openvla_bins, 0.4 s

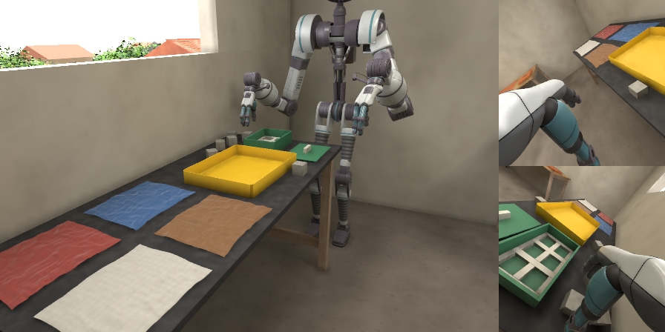R 2 -261 1999, 4 94 35, -38 34 -86, 99, tips 21 -10 153, 30 108 155, 6 111 155. L 463 -164 1421, 3 94 35, 53 -31 79, 119, tips 21 13 152, 30 -130 154, 6 -130 154. Base. Camera 565, -3 -94 -35

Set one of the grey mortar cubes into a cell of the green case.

122 146 139 128 128 128 166 128 138 130 128 123 128 128 125 128 128 128 128 128 128 128 255 128 128 128 128 128 128 128 128 128 128 128 128
